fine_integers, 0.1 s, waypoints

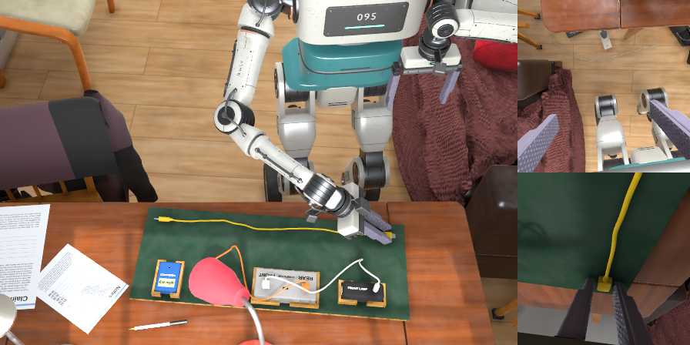R 562 19 777, 13 70 -71, -98 19 0, 27. L 300 120 986, 0 0 -100, 0 -100 0, 128. Base. Camera 1251 -366 2113, -56 5 -83, 9 100 0
56214,1867,77675,-15672,18951,6523,2701,30001,11988,98625,31414,6,-4,12800,0,0,0

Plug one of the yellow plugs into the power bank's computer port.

56273,1914,77701,-15713,18917,6386,1,30047,11987,98610,31414,8,-5,12800,-16,-1,5
